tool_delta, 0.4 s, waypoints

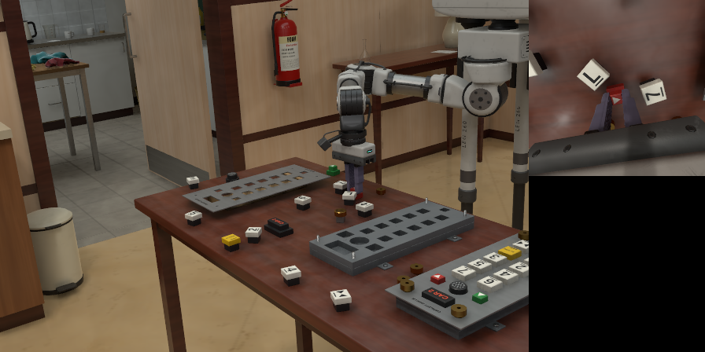R 191 556 1592, 0 100 0, -61 0 79, 17. Base. Camera 585, -2 30 95, 100 8 0

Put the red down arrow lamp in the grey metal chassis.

R501498470500500501493
